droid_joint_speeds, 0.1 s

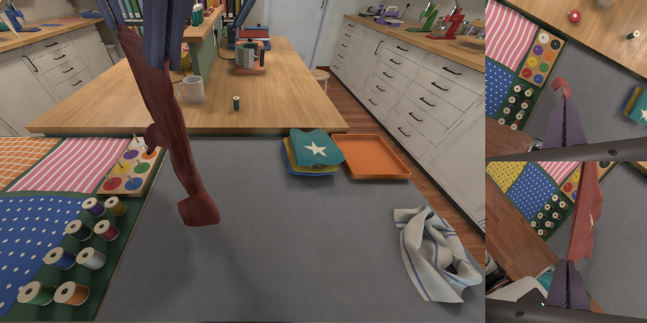R joints 148 7 -107 71 -18 89 27, 336 73 1210, -13 32 -94, 56 -75 -34, 3. L joints 133 20 -102 47 118 -116 -114, 518 206 1209, 6 -2 -100, 58 -81 5, 2. Torso joints 287. Base. Head 0 46. Camera 151 0 1257, 70 0 -72, 0 -100 0

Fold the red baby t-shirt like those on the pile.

[0.05, -0.17, -0.03, -0.02, 0.20, -0.22, 0.49, 0.99, 0.00, -0.02, -0.05, -0.01, -0.06, 0.01, -0.52, 1.00, 0.001, 0.000, 0.000, 0.00, 0.00, 0.00]
